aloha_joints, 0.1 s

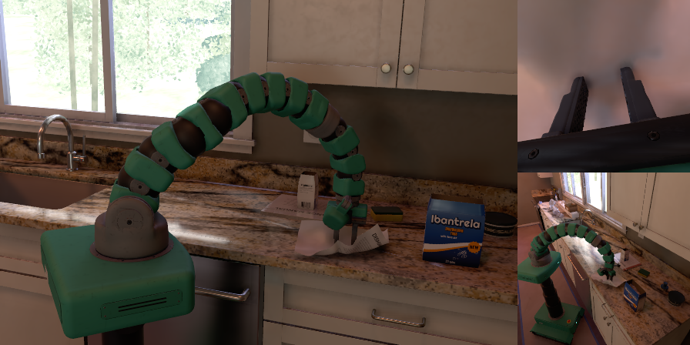R joints 17 19 -18 17 24 18 129, 651 38 13, 0 0 -100, 78 -63 0, 36. Torso joints 423. Camera -260 -1191 619, 44 86 -26, 89 -45 3
[0.300, 0.325, -0.314, 0.289, 0.417, 0.321, 2.244, 0.33, 0.423]

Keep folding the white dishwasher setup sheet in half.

[0.301, 0.327, -0.311, 0.289, 0.413, 0.319, 2.321, 0.33, 0.423]
